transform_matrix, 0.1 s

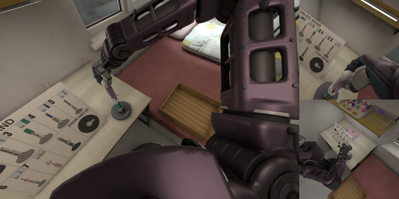R 408 109 1042, -15 13 -98, 66 75 0, 21, tips 12 21 104, 20 54 106, 5 55 105, -8 34 50, -18 33 45. Base. Camera 116 -15 1359, 49 -10 -87, -20 -98 0
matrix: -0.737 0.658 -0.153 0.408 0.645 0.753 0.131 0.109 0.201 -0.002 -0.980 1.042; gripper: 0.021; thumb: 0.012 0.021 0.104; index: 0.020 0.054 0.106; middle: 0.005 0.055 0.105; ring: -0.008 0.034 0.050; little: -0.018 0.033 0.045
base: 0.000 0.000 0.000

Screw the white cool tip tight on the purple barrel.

matrix: -0.457 0.884 -0.096 0.408 0.866 0.467 0.178 0.108 0.202 -0.002 -0.979 1.041; gripper: 0.007; thumb: 0.016 0.045 0.096; index: 0.018 0.040 0.101; middle: 0.005 0.044 0.101; ring: -0.008 0.035 0.048; little: -0.018 0.034 0.043
